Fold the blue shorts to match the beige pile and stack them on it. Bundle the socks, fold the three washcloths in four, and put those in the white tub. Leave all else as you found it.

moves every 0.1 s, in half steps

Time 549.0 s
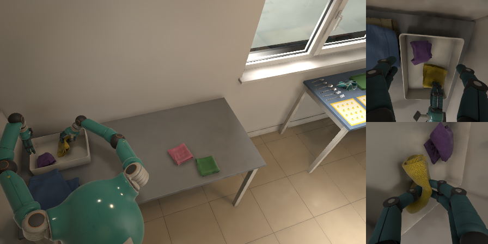C549 R323866509438577486425436483007t500485645i512510647m488509646e424820479 L291836481497600506463493593122t500570646i512431646m488430646e309783405

R517510506500496496500
R512508503500498496500
R506504501
hold
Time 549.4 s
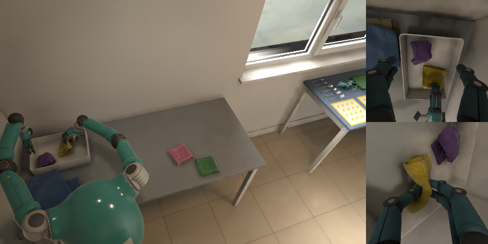C549 R326868509440579485423438481007t500485645i512510647m488508646e425821480 L291836481497600506463493593122t500570646i512431646m488430646e309783405

hold
hold
R503502502501498498500
R508506502503498495500
R511510502502498492500
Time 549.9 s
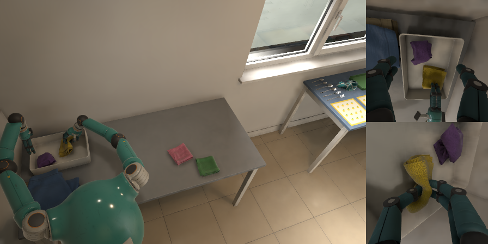C549 R327869510442580485422441479007t500485645i512510646m488508646e425820480 L291836481497600506463493593122t500570646i512431646m488430646e309783405

R514512504502498489500
R516516505503496488500
R516518505504496486500
R516520505505496484500
